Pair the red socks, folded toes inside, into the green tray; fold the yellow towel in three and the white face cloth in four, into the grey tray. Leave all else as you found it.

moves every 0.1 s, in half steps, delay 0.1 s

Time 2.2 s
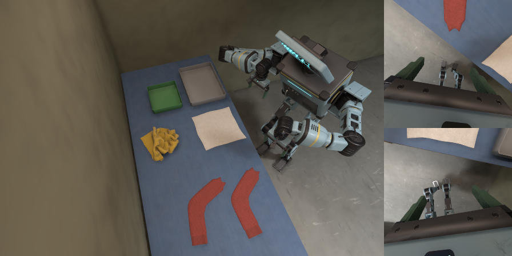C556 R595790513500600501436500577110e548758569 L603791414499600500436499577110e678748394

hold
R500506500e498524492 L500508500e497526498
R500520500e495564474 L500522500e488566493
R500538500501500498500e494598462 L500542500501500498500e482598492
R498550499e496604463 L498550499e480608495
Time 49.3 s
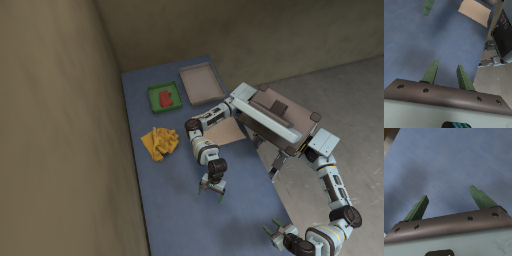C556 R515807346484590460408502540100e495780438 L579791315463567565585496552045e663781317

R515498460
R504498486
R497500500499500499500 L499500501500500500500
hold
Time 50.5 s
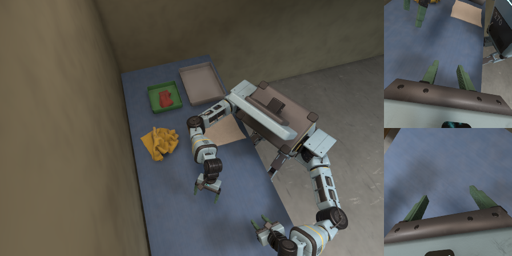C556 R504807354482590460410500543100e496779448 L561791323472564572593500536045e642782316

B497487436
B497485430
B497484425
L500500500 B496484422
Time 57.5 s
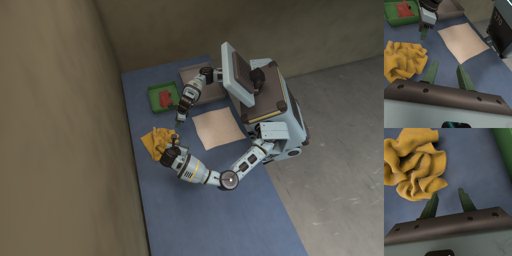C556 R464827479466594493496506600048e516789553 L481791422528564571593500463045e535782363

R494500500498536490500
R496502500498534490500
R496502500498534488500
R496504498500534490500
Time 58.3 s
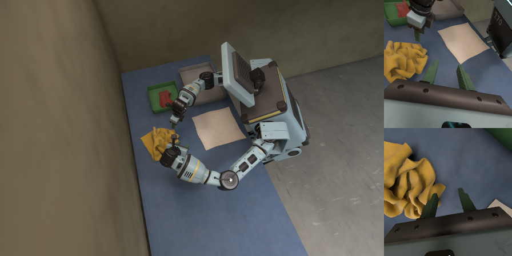C556 R462830479479598505545505589048e516788539 L481791422528564571593500463045e535782363

R498548500
R498538500
R500532500
R500530498500500500488
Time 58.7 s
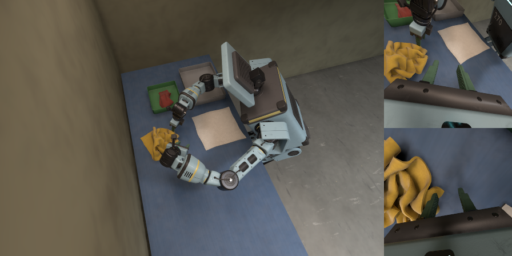C556 R462838479479598505545505589048e517792539 L481791422528564571593500463045e535782363

R496518494498500500500
R494506490496500500477
R494506486496500502500
R494506486494500502487
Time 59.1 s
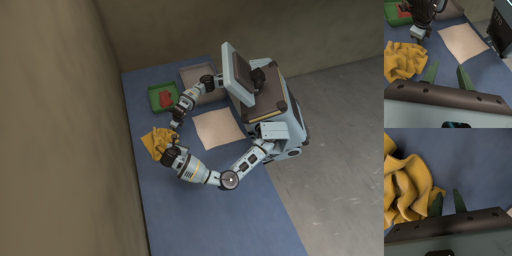C556 R461841478478598504546507589025e517794538 L481791422528564571593500463045e535782363

R494506484492498504500
R494506486490500504488
R492506484490500506500
R494506488492500504500
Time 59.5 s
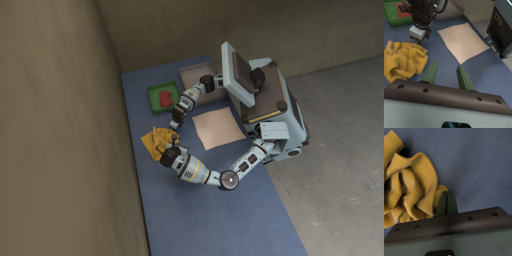C556 R460841475476597498545513588001e517794539 L481791422528564571593500463045e535782362

R496504492
hold
hold
R500502498498500500500
hold
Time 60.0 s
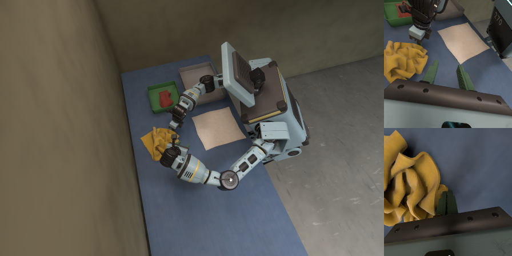C556 R459841474474596496545516588001e517795539 L481791422528564571593500463045e535782363

hold
R510498516
R520496534
R525496544
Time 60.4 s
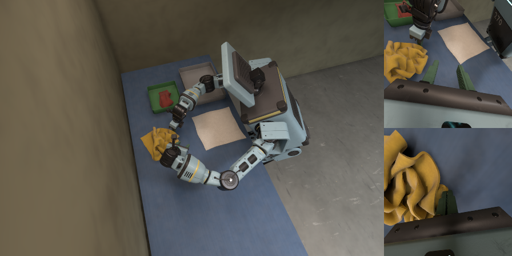C556 R460840476474596495545517588001e517796544 L481791422528564571593500463045e535782362

R525498544e503516552
R525500542
R523500538
R512498524
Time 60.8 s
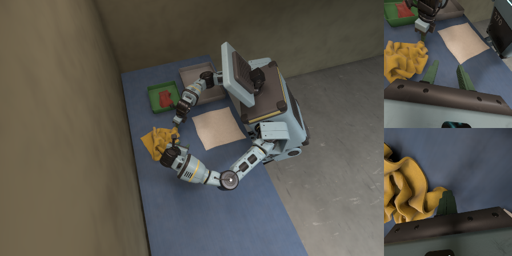C556 R465840484474596494545517588000e518798553 L481791422528564571593500463045e535782363

R504500508
hold
hold
R500474498506494498540
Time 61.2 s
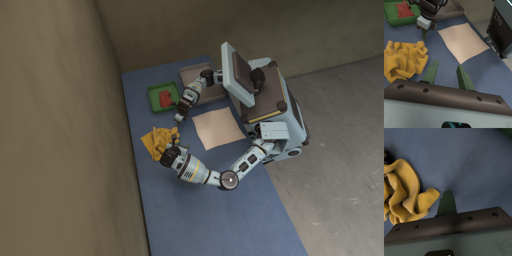C556 R467840487474596495545517588000e518799556 L481791422528564571593500463045e535782362

R498450494512486496540
R492448482514484494540
R490468474514484494537
R490500476510490496500
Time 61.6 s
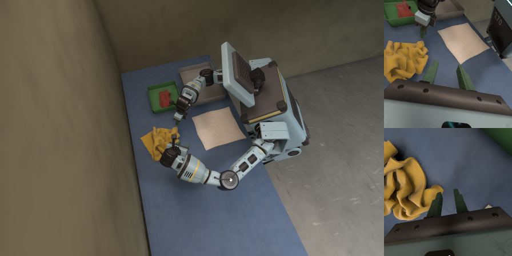C556 R466831484478598500537508592042e516791548 L481791422528564571593500463045e535782363

R492530484506496498500
R494540492
R496534496
R500532496
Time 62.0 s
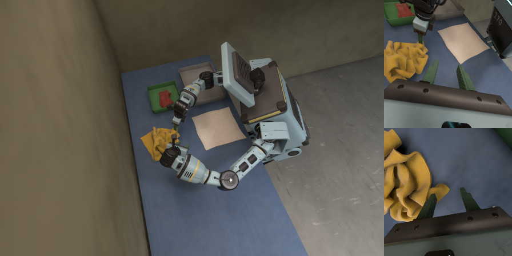C556 R464837481479598503534504594057e516793544 L481791422528564571593500463045e535782363

R500530496500500502486
R496518490498500502500
R496512486498500500473
R496512488498500498500
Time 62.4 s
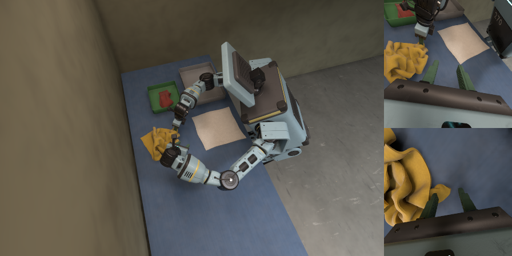C556 R464840479478597502534506594037e517794543 L481790422528564571593500463045e535782362

R496512488496500500490
R494512486494500502490
R494510486492500502490
R494510484490500502491
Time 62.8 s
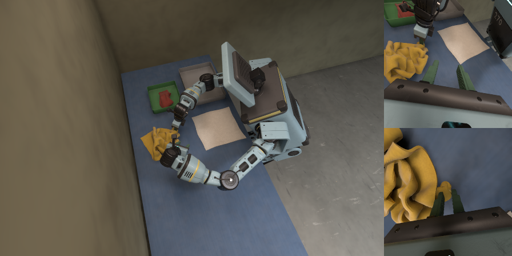C556 R463840477477597498534510594019e517795542 L481791422528564571593500463045e535782363

R496510486490500502495
R496510490494500502495
R498508498
hold
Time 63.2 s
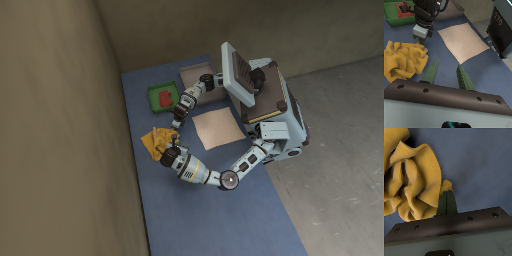C556 R462840474474596492533517593000e517796543 L481791422528564571593500463045e535782363

hold
R504510510
R508510522
R512510536
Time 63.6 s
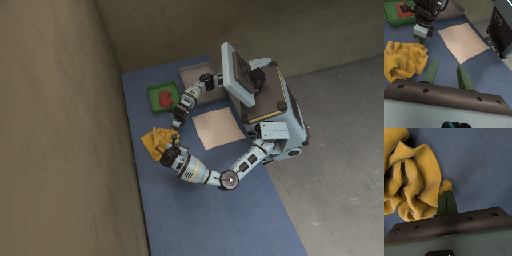C556 R462840475474596491533517593000e517796544 L481791422528564571593500463045e535782362

R515510544
R517510546
R519508546
R519508546
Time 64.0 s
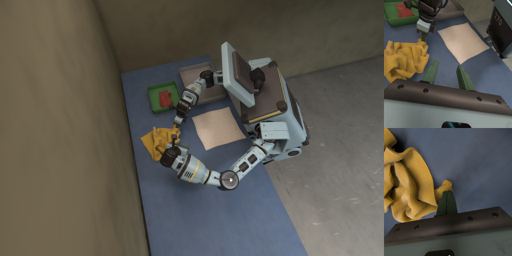C556 R466840483474596491533518593000e518797553 L481791422528564571593500463045e535782362

R519508546
R519508546
R517508544e511514540
R510498530
